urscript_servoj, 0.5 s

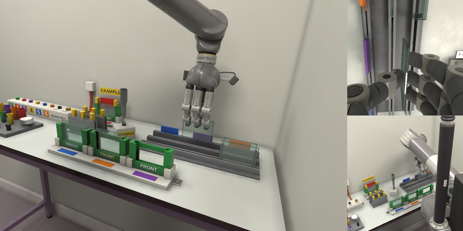R joints -34 61 -56 85 26 80 109, 659 -18 127, -10 -3 -99, -95 -29 11, 0, tips 0 -12 175, 30 10 178, 0 9 178, -30 9 178. Torso joints 821. Camera 120 -325 328, 76 58 -30, 62 -78 7
servoj([-0.5876, 1.0651, -0.9837, 1.4850, 0.4582, 1.4004, 1.8944])
rq_move(255)
set_thumb([0.000, -0.012, 0.175])
set_index([0.030, 0.010, 0.178])
set_middle([0.000, 0.009, 0.178])
set_ring([-0.030, 0.009, 0.178])
set_torso([0.821])

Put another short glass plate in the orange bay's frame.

servoj([-0.7182, 0.8650, -0.9024, 1.6559, 0.3205, 1.2226, 1.4712])
set_thumb([0.000, 0.004, 0.168])
set_index([0.030, 0.001, 0.174])
set_middle([0.000, 0.002, 0.175])
set_ring([-0.030, 0.000, 0.175])
